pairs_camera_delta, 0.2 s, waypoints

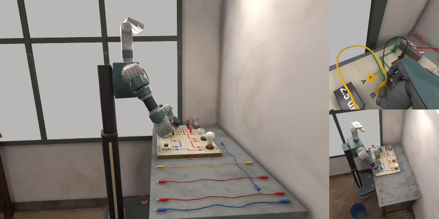R 61 149 1533, -16 86 49, 84 -15 52, 1, tips 19 35 107, 19 57 108, 6 45 63, -10 43 56, -22 42 51. Base. Camera 1323, -2 -98 -22

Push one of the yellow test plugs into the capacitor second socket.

position x=+0 y=+8 z=+0 rotation rx=-0.4 ry=+0.0 rz=+0.1 grip=-1 thumb thumb_x=+3 thumb_y=+26 thumb_z=-18 index index_x=+5 index_y=-22 index_z=-17 middle middle_x=+0 middle_y=+0 middle_z=+0 ring ring_x=+0 ring_y=+0 ring_z=-1 little little_x=+0 little_y=+0 little_z=+0 | base forward=+0 left=+0 turn_left=+0.0
